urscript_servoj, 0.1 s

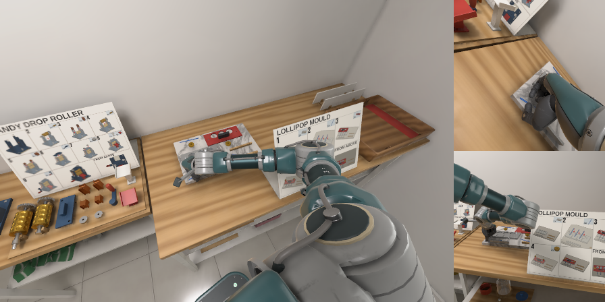R joints 39 48 -69 102 23 -55 56, 530 -147 30, 0 -1 -100, 99 14 0, 5, tips 17 32 106, 18 61 107, 6 44 75, -10 40 66, -21 39 60. Torso joints 834. Base. Head -34 51. Camera 116 -47 700, 52 -35 -78, -56 -83 0
servoj([0.6833, 0.8337, -1.2020, 1.7747, 0.4083, -0.9528, 0.9734])
rq_move(241)
set_thumb([0.017, 0.032, 0.106])
set_index([0.018, 0.061, 0.107])
set_middle([0.006, 0.044, 0.075])
set_ring([-0.010, 0.040, 0.066])
set_little([-0.021, 0.039, 0.060])
set_torso([0.834])
set_base([0.000, 0.000, 0.0000])
set_head([-0.5948, 0.8889])

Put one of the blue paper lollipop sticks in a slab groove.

servoj([0.6805, 0.8185, -1.2064, 1.7562, 0.4021, -0.9533, 0.9709])
rq_move(240)
set_thumb([0.017, 0.031, 0.106])
set_index([0.018, 0.061, 0.108])
set_middle([0.006, 0.044, 0.074])
set_ring([-0.011, 0.040, 0.066])
set_base([0.000, 0.000, 0.0001])
